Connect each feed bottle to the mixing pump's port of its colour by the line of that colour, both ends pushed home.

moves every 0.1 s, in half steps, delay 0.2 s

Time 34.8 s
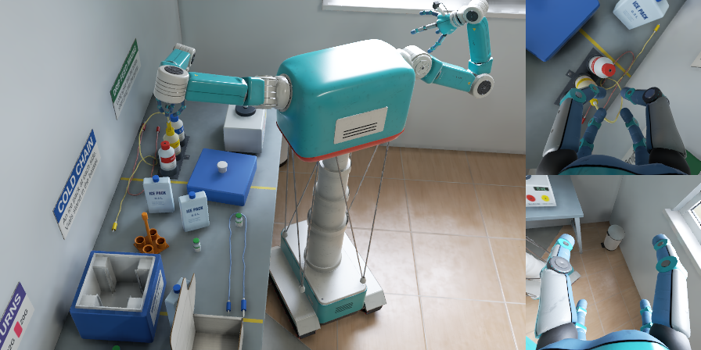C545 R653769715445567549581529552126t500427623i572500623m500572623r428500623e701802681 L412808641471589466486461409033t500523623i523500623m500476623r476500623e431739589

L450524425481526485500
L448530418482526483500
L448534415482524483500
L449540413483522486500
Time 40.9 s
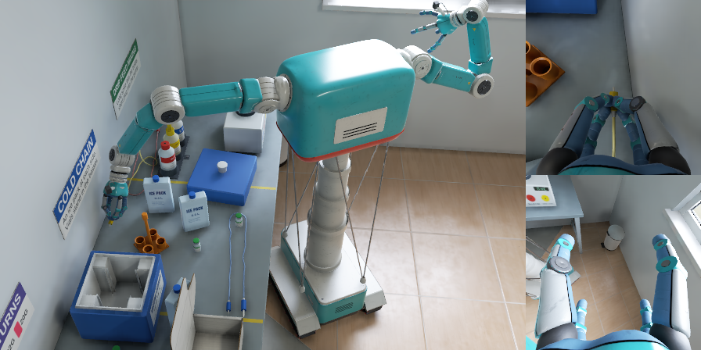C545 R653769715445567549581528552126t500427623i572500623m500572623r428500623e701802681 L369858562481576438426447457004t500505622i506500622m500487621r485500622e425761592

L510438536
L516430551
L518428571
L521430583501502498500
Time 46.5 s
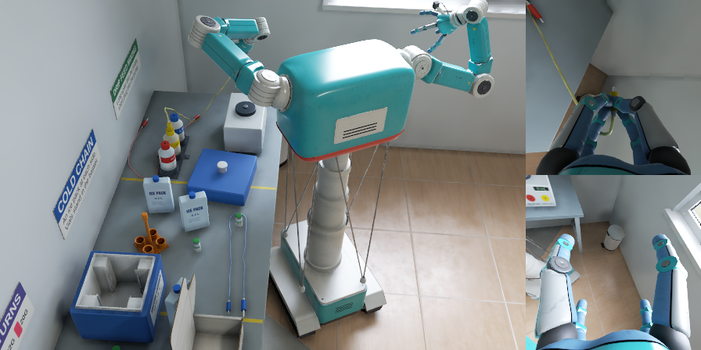C545 R653769716445567549581529552126t500427623i572500623m500572623r428500623e701802681 L472809745445573541425435515004t500504622i506500622m500487621r485500622e453746678

L574518472466510514500e566506542
L571516469466512514500
L567520467464512513500
L566524466464512513500
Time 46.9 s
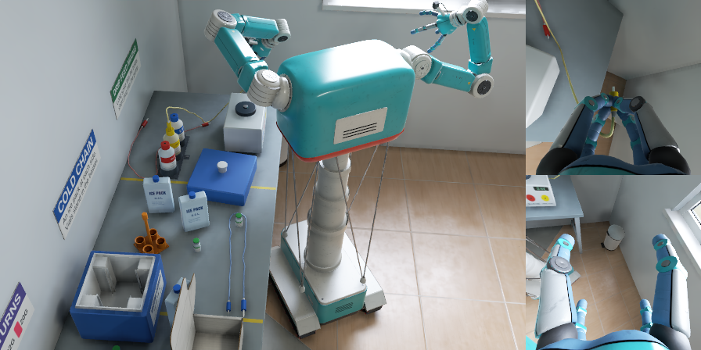C545 R654769716445567549581529552126t500427623i572500623m500572623r428500623e701802681 L488813739439575527435434536004t500504622i506500622m500487621r485500622e466747687

L564528461464510513500e572516529
L561530459464510513500e578504524
L559534452464512513500e585494519
L558540446466512511500e579512517
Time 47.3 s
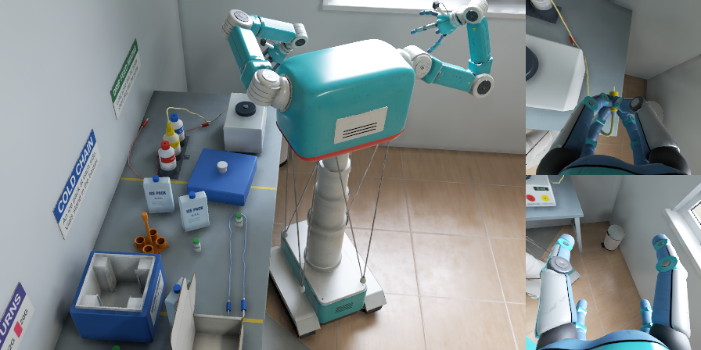C545 R653769716445567549581528552126t500427623i572500623m500572623r428500623e701802681 L502819731433573512445440558004t500504622i506500622m500487621r485500622e482750693

L553548440467512509500e571524513
L551558433468510508500e571534510
L543564430479506507500
L536568426489502504500
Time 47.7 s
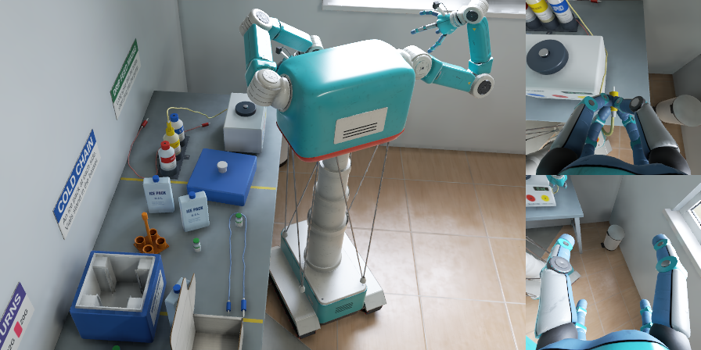C545 R653769716445567549581528552126t500427623i572500623m500572623r428500623e701802681 L513829719427569500455453576004t500504622i506500622m500487621r485500622e498753696

L522568431e516562502
L508566442
L493556461
L486542476
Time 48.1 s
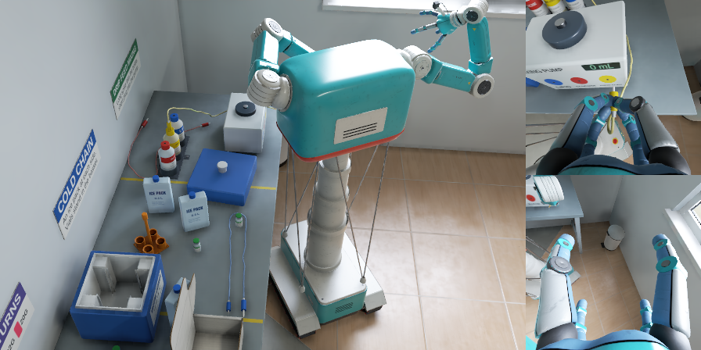C545 R653769715445567549581528552126t500427623i572500623m500572623r428500623e701802681 L519844704425567496458458580004t500504622i506500622m500487621r485500622e503766696

L484528488
L488516496e503500500
L494506498
hold
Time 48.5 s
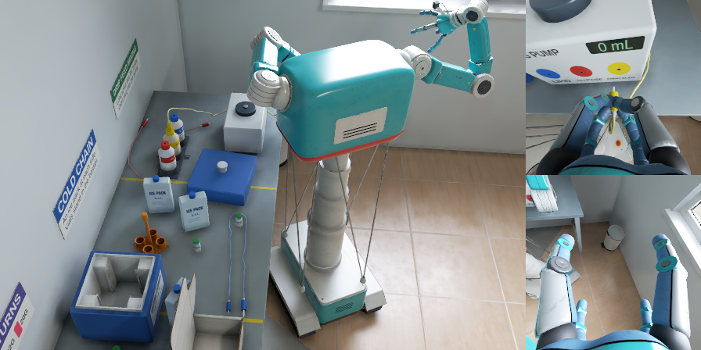C545 R653769716445567549581529552126t500427623i572500623m500572623r428500623e701802681 L517853700426567496458458580004t500504622i506500622m500487621r485500622e502770696

hold
hold
hold
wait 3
L502478504
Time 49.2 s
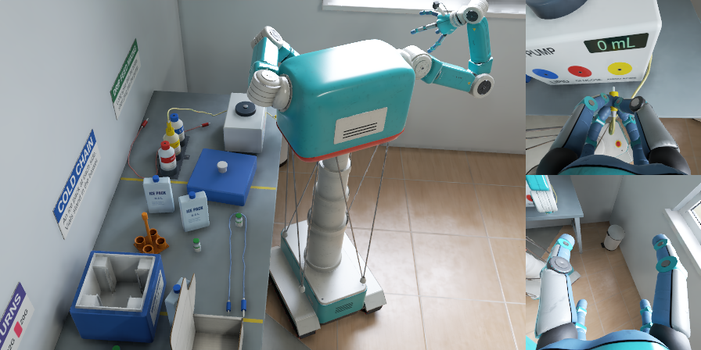C545 R653769716445567549581529552126t500427623i572500623m500572623r428500623e701802681 L516853700426567496458458580004t500504622i506500622m500487621r485500622e503769696

L504456511500498497500
L507438521499490489500
L510428529498482480500
L514420537497478475500
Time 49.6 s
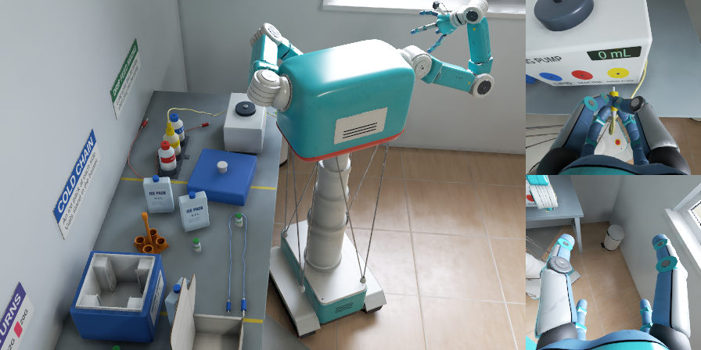C545 R654769715445567549581529552126t500427623i572500623m500572623r428500623e701802681 L517846702428569494454460579004t500504622i506500622m500487621r485500622e500764696

L517418539496476473500
L523414541496476473500e468456492
L529410541498476473500e476456491
L534406535497476475500e485456490
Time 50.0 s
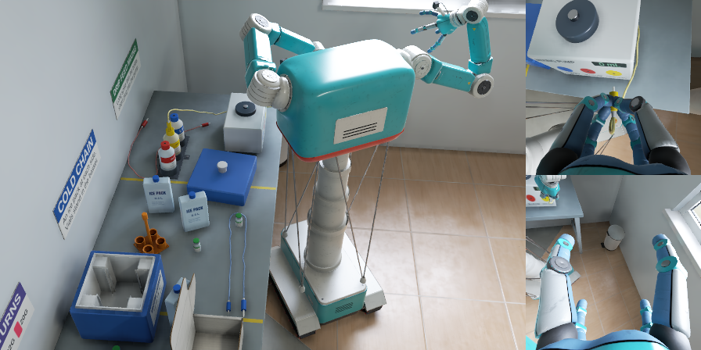C545 R653769716445567549581529552126t500427623i572500623m500572623r428500623e701802681 L521829710445581481434473570004t500504622i506500622m500487621r485500622e491754695

L537402524496478476500
L538400513497480478500
L539400503499480479500
L534402489498482480500
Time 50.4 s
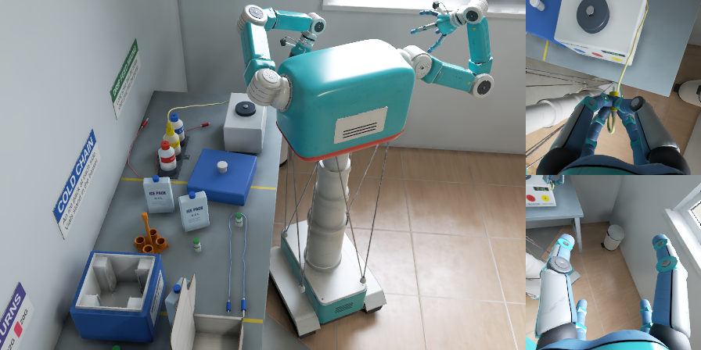C545 R653769716445567549581529552126t500427623i572500623m500572623r428500623e701802681 L530809715465589472420488559004t500504622i506500622m500487621r485500622e488745693

L528406471497484482500e481456482
L512428443497486485500e460458476
L494454421498488486500e438468471
L473486412497492490500t500486491i478500484m500520488r522500487
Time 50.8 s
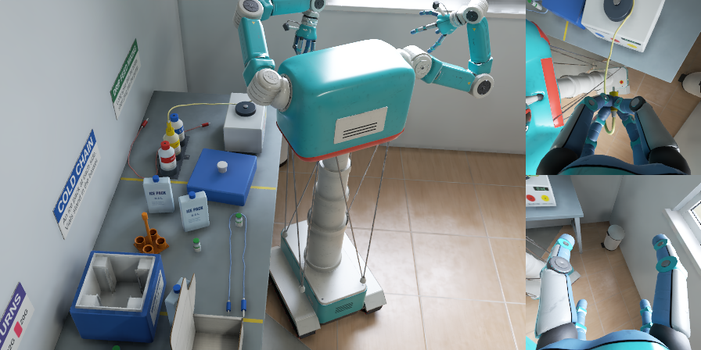C545 R654769716445567549581529552126t500427623i572500623m500572623r428500623e701802681 L536791708481593467413500549004t500504622i506500622m500487621r485500622e483736689

L459514414498496496500t500484489i475500481m500522486r524500485
L450538422t500482487i473500478m500525483r527500482
L444552432499504504500t500481486i472500477m500526482r528500481
L448566440498508509500t500484488i475500480m500523485r525500484e457522486
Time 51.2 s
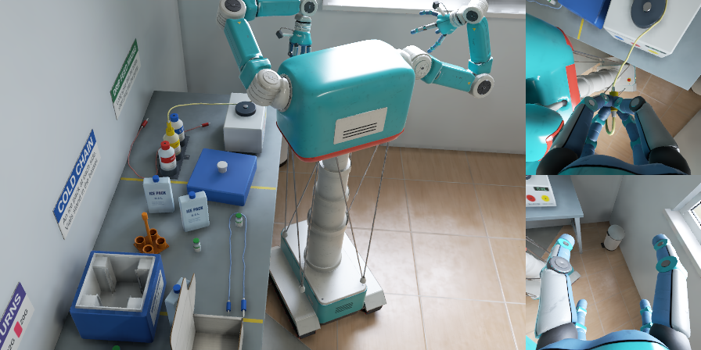C545 R653769716445567549581529552126t500427623i572500623m500572623r428500623e701802681 L528793691487593466411504545004t500504621i506500622m500487621r485500622e467735683

L457578448498510512500t500487491i479500485m500518489r520500488e478526498
L475588454502514514500t500487492e502534514
L492592458502516517500e529544531
L506596461501518518500i479500485e552550541
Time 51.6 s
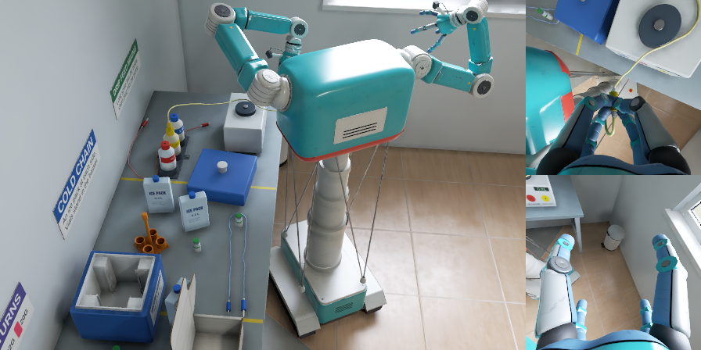C545 R653769715445567549581529552126t500427623i572500623m500572623r428500623e701802681 L519812678475591468416496553004t500504622i506500622m500487621r485500622e462741683

L513598467501518518500e568554544
L520598478503520522500t500486491i478500484m500520488r521500488
L525596492503522525500t500484489i475500481m500523485r524500485
L523584513502524527500t500482487i473500478m500525483r527500482
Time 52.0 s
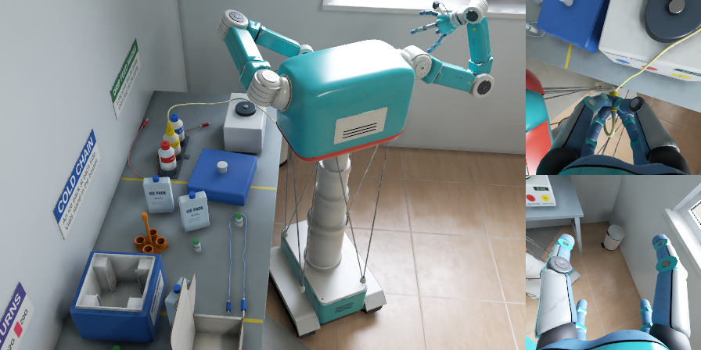C545 R653769715445567549581528552126t500427623i572500623m500572623r428500623e701802681 L520831673460587472424485563004t500504622i506500622m500487621r485500622e477753692

L518570535503524525500t500482486i472500477m500526482r528500481
L510552562503524525500m500526481
L499534581503524525500
L490524587503524522500
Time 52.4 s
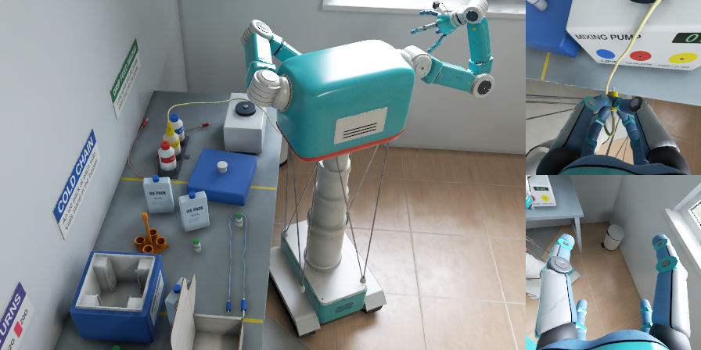C545 R653769715445567549581528552126t500427623i572500623m500572623r428500623e701802681 L523846681439577482441470575003t500503621i506500622m500487621r485500622e496764696

L480518576502520520500e517528498
L472516557502514514500e504522498
L472518539e503510500
L479514519500502503500t500485489i475500480m500523484r524499484
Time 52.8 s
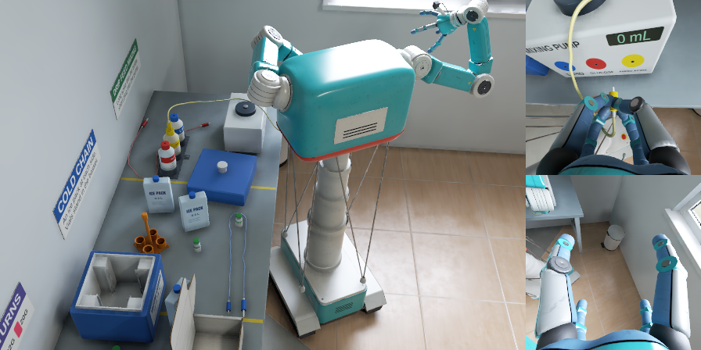C545 R653769716445567549581529552126t500427623i572500623m500572623r428500623e701802681 L519851697426567493457462582003t500503621i506500622m500487621r485500622e502770696

L487510507t500488492i479500485m501519489r519499489
Lm501519489r519499489
hold
L500498497m501519488r520499488
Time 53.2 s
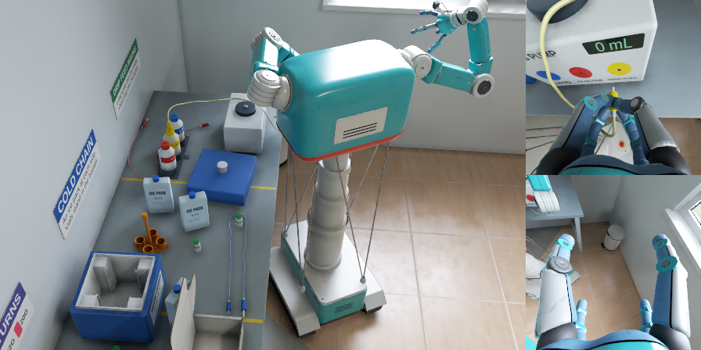C545 R653769716445567549581528552126t500427623i572500623m500572623r428500623e701802681 L516853700425566493458461582003t500503621i506500623m500486622r485500622e502770696

Lm501519488r520499488
Lm501519488r520499488
Lm501519488r519499488
Lm501519488r519499488
Lm501519488r520499488
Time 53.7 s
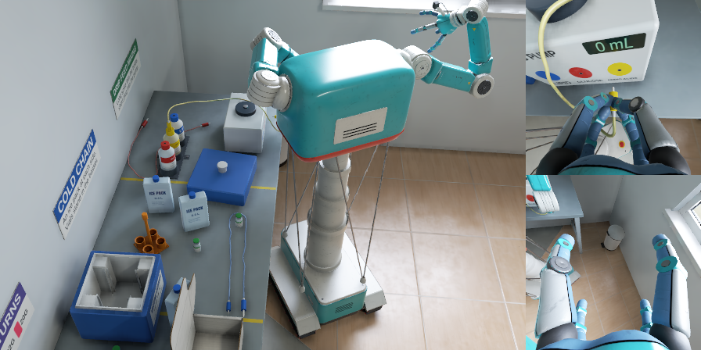C545 R653769716445567549581529552126t500427623i572500623m500572623r428500623e701802681 L516853700425566493458461582003t500503621i506500623m500486622r485500622e502770696

L499496502m501519488r520499488
L492496504500504500500m501519488r520499489
L485494509502506501500m501519488r520499489
L481492511502506501500m501519488r520499489
L483492509502506501500m501519488r520499488
L488496506m501519488r520499488
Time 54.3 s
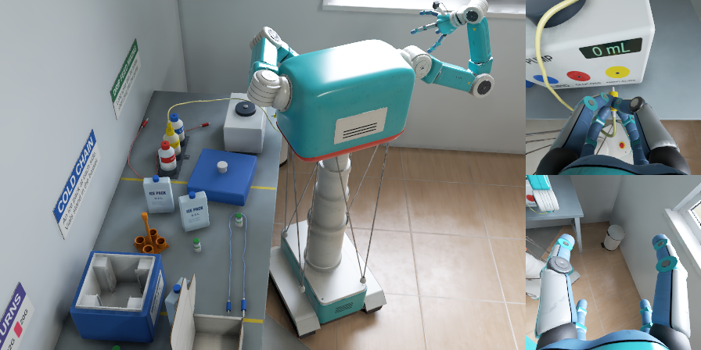C545 R653769716445567549581529552126t500427623i572500623m500572623r428500623e701802681 L513852702425566496461460583003t500503621i506500623m500486622r485500622e500769696

L495496503m501519488r520499488
Lm501519488r520499488
L499498502m501519488r520499488
Lm501519488r520499488
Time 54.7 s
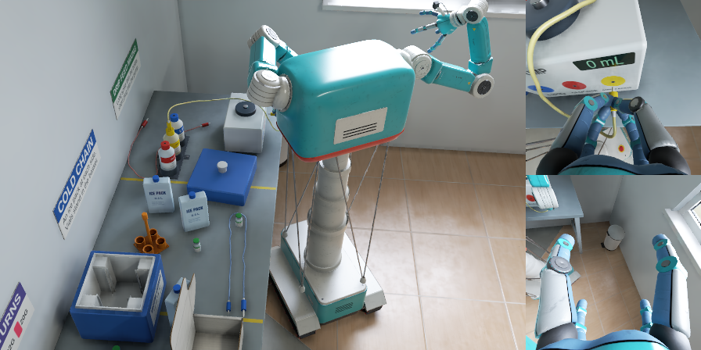C545 R653769716445567549581529552126t500427623i572500623m500572623r428500623e701802681 L512852703424566498463460584003t500503621i506500623m500486622r485500622e499768696

Lm501519488r520499488
Lm501519488r520499488
Lm501519488r520499488
Lm501519488r520499488
Lm501519488r520499488
Lm501519488r520499488
L500496497499502502500m501519488r520499488
L497498498m501519488r520499488
L495498496m501519488r520499488
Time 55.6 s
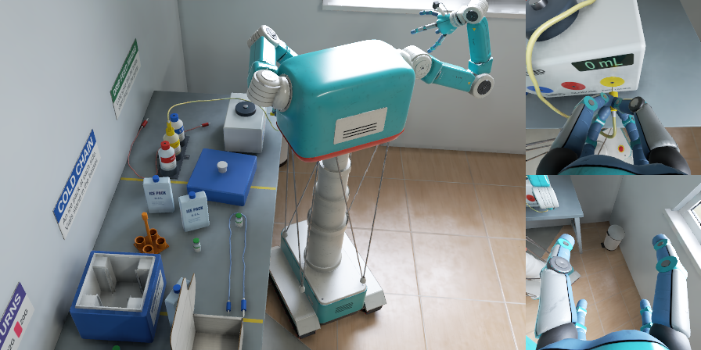C545 R653769716445567549581529552126t500427623i572500623m500572623r428500623e701802681 L512852703424565498463460584003t500503621i506500623m500486622r485500622e499768696

L494498498m501519488r520499488
L494498501m501519488r520499488
L493498499m501519488r520498488
L493498499m501519488r520498488
